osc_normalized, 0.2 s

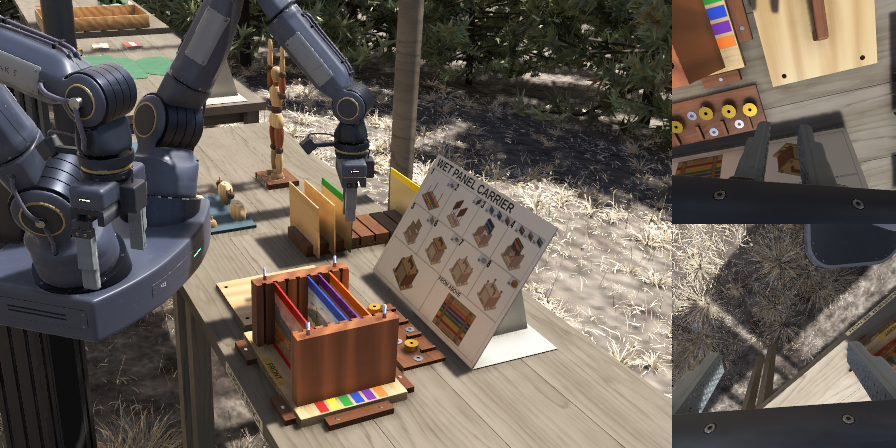R 269 -372 1141, 0 0 -100, 0 100 0, 110. L 434 229 988, 0 0 -100, -38 93 0, 24. Base. Camera 800 -1221 1629, -24 88 -41, 96 27 2

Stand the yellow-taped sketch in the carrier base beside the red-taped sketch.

[0.000, 0.000, 0.000, 0.000, 0.000, 0.000, -1.00, 0.059, 0.316, 0.002, 0.000, -0.005, 0.401, 0.56, 0.000, 0.000, 0.000]
